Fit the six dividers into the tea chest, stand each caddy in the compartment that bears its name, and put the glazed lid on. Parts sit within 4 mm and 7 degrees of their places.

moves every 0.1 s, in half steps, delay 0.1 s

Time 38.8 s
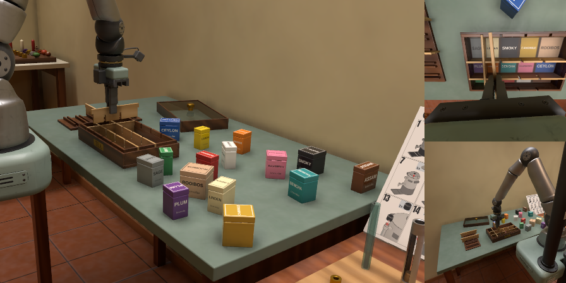C517 R434577554500600501564501423004e416446502

R502516496500504500500
hold
R500500500
hold
hold
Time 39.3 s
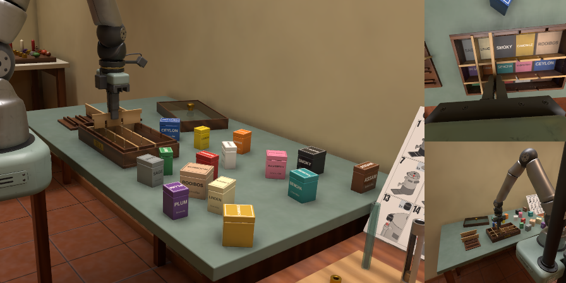C517 R434580553500600500561500421004e417447503

R500502500
R500506500498502501500
R500508500
R500508500
R501506502
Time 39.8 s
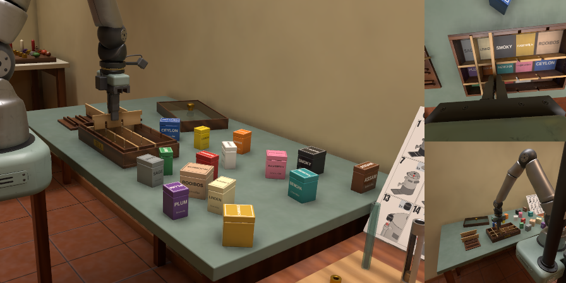C517 R434581553499600499560500420004e418448504

R502502503
R505502504
R505502504
R503504501
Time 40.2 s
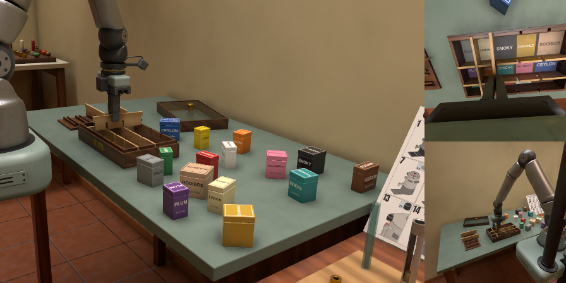C517 R435582553499600499561500420004e418449505

R500508500502500499500
R500510500
R500510500
R500512500
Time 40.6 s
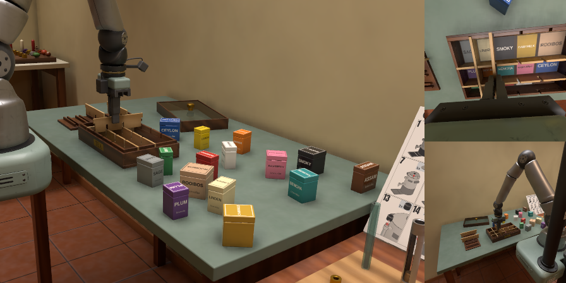C517 R435583553499600500561500420004e419449506

R498512501
R498510501
R499510498
R501508497
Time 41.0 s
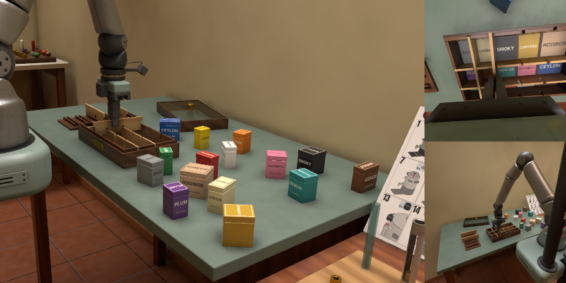C517 R435586553499600500561500420004e419451508

R502504496
R504502495
R504502495
R502502496
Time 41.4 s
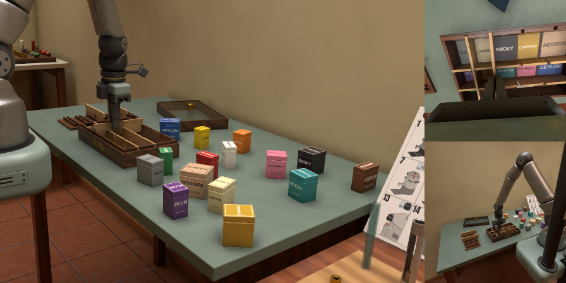C517 R435587552499600500561500420004e420451508

R501506497499500498500
R500510500
R500510500
R498506501
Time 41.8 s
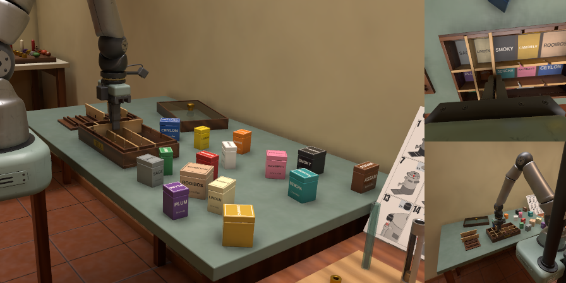C517 R435588552500600500561500421004e420451509

R497504502
R496504505
R496506505
hold
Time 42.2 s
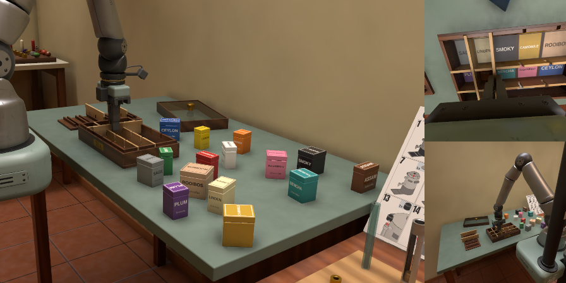C517 R435589553500600499561499421004e420452510

R498504504
R499508503
R500510500
R500510500
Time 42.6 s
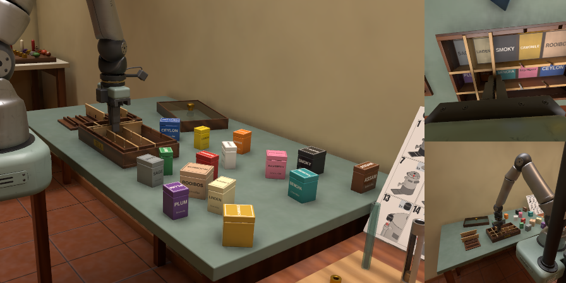C517 R435590553500600499561499420004e420453511

R500508500
hold
R500502500
hold
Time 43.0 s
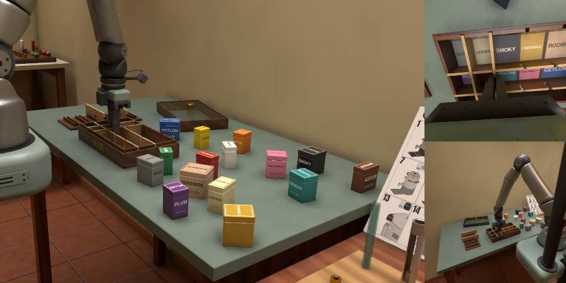C517 R435592553500600500561500421004e421453511

hold
R500500500500500500512
hold
hold
hold
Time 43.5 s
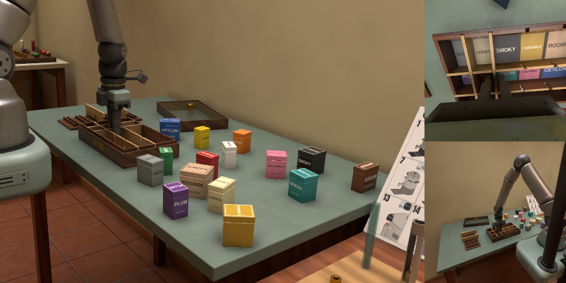C517 R435592553500600500561500421016e421453512

R500498500
R500490500
R500476500
R500450500500502500500
R499430506500504500504
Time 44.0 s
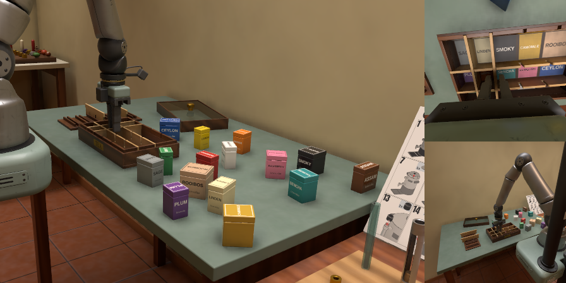C517 R435587553500600500561500420016e420452510

R489442523500518500500
R476466548500536500500
R462484575500556500500
R451494596500574500500e468524555
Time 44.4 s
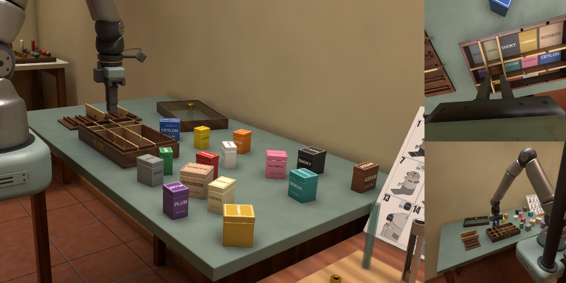C517 R431576560500600500543500410020e414447505

R445502609500582500500
R445502612500586500500
R443500613500586500500
R443500613502586499500
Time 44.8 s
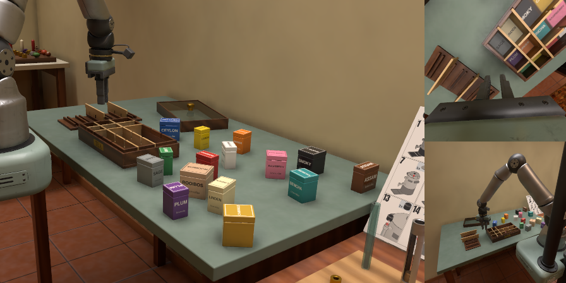C517 R419576584500600499481499402020e405454519

R445502609502584499500
R451504599502576499500
R463516577502558499500
R477530550503538501500
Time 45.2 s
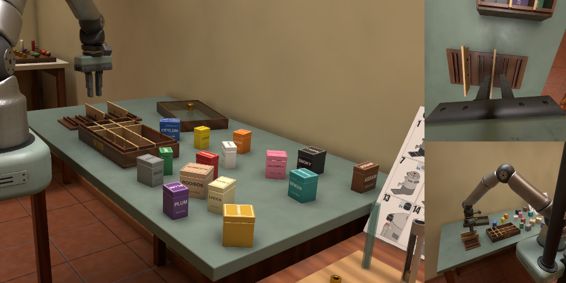C517 R407577607500600499429500430020e393466533

R490530525503520501500
R496522509
R498512501500502500500
hold
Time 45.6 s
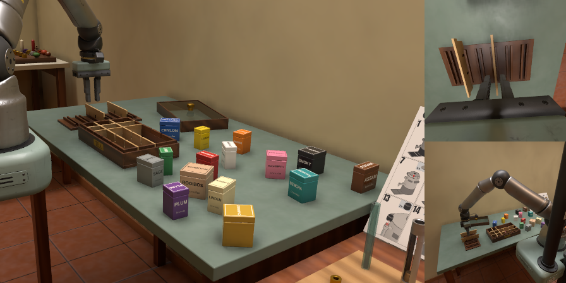C517 R405583612500600500420500440020e390473538

hold
R502516499
R502534499
R500540500
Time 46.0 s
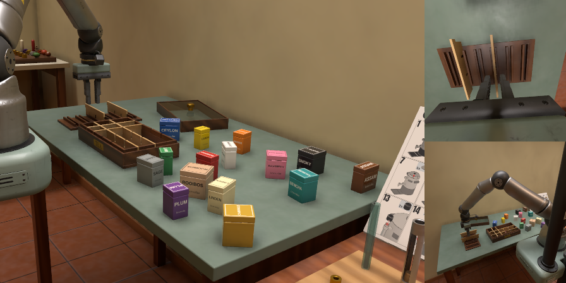C517 R405585612500600500420500441020e390474539

R498536501
R500524500
R500510500502500499480
hold
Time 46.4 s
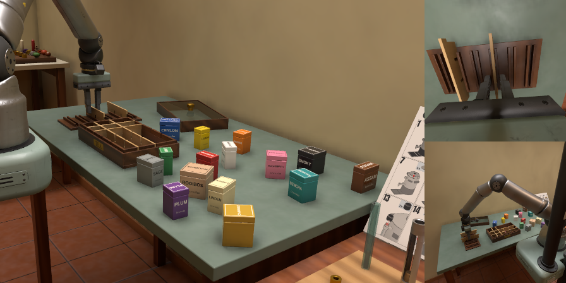C517 R405592612500600500420500441015e391478542

R500500500
hold
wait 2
R500498500
R500488500
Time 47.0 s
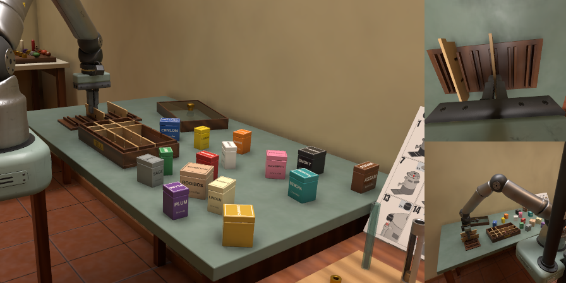C517 R405592612501600500420501441004e390478542

R500474500
R501450497498498501500
R503430493498496501500
R511436479500486500500
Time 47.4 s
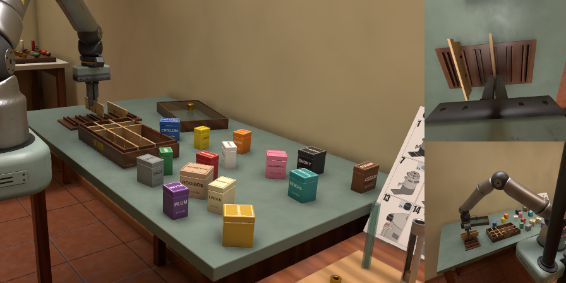C517 R405584612500600500420500440004e390475539

R521456459500474500500
R538478432500456500500
R550494410500442500500
R555500395498434501500
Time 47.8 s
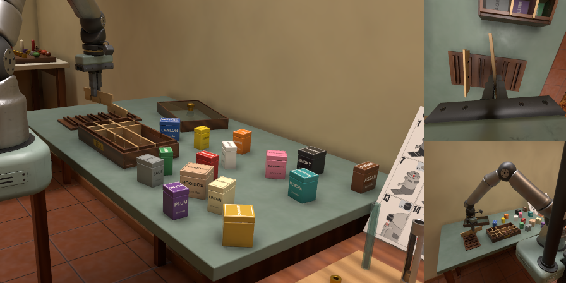C517 R411575600500600501439501421004e394464531

R558500392497430499500
R558500392499430498500
R558500392500430500500
R559500393498430501500
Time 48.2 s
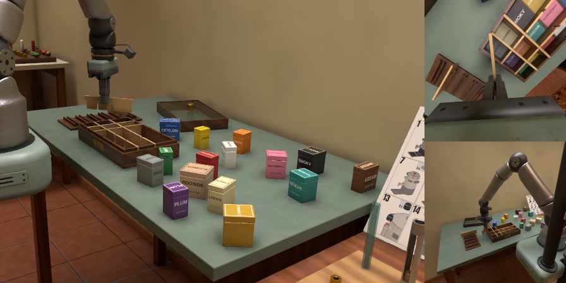C517 R424576576501600501488501401004e404453517

R559500393497430499500
R557500394497432499500
R554500401498436501500
R543508422500448500500
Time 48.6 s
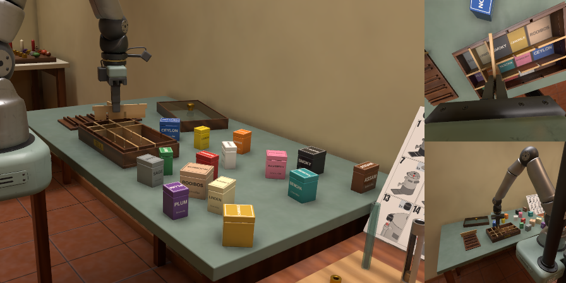C517 R437576552500600500540500408004e414446503

R529518444500462500500
R514522470497480499500
R507518489499494498500
R501510497500498500500
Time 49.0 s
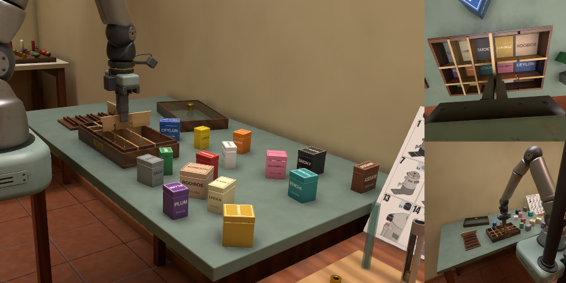C517 R443579542500600500560500420004e419445497

R502504499
hold
hold
hold
R498502501
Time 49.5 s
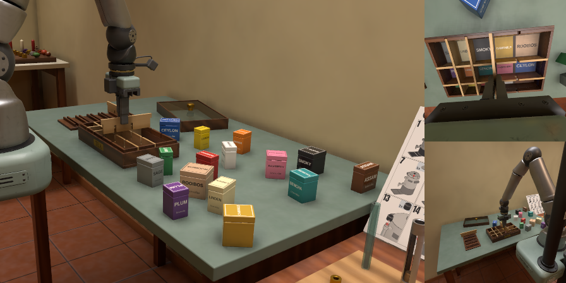C517 R443580542500600500561500421004e420446498

R498506501498500501500
R500508500
R503508501
R504504502
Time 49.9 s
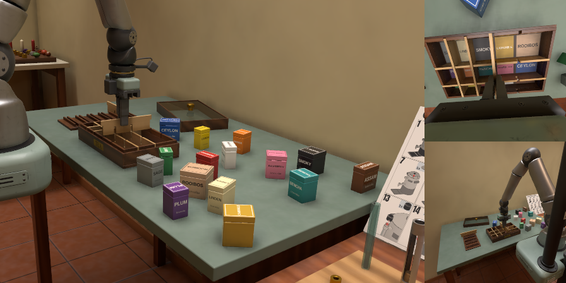C517 R443581542500600499561500421004e421446499

R504502502
R504502502
R504502502
R502504503502500499500
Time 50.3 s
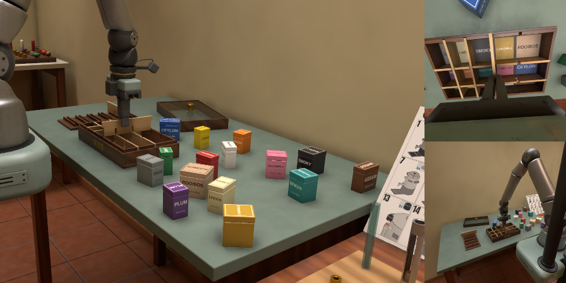C517 R443582542499600499561500421004e421447500

R501508502
R500510500
R500512500
R500512500
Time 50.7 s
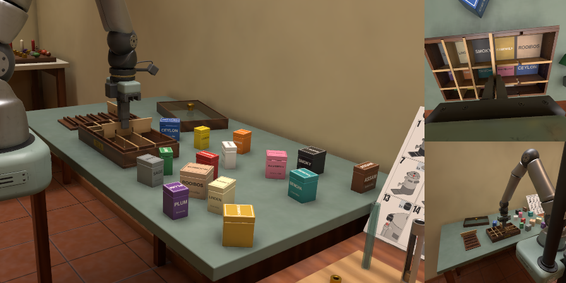C517 R443584542500600500561500421004e422447500

R500512500
R500510500
R500510500
hold
